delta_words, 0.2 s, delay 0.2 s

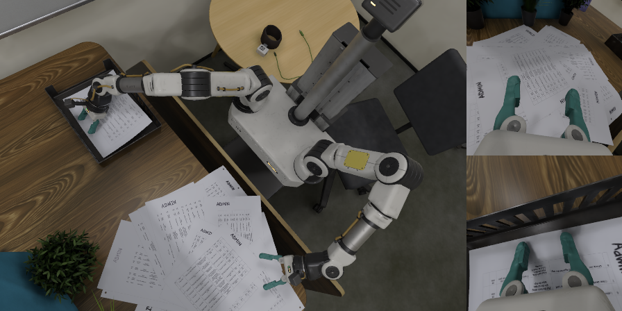R -337 1025 463, -44 82 -36, -63 0 77, 50. L 276 901 -32, -86 50 -10, -11 0 99, 72. Camera 1046, 18 92 34, 98 -19 0

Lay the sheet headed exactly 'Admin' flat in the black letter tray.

R down 3 tipaway 0 open 1 L right 0
